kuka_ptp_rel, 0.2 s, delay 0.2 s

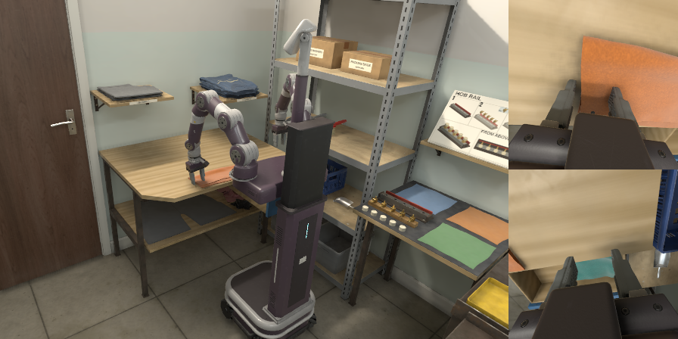R joints 25 32 8 104 -2 40 -23, 411 -358 917, -6 0 -100, 0 -100 0, 51. L joints 10 36 21 106 24 20 -32, 415 221 817, 0 -14 -99, 0 -99 14, 49. Torso joints 677. Base. Camera -1127 1117 1744, 69 -58 -43, -62 -78 6

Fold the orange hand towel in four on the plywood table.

R: PTP_REL {A1 -0.02, A2 0.09, A3 -0.03, A4 -0.12, A5 -0.01, A6 0.08, A7 0.03}
L: PTP_REL {A1 0.33, A2 -0.15, A3 0.77, A4 -0.74, A5 3.13, A6 0.93, A7 -3.22}
L: GRIP(32.8)
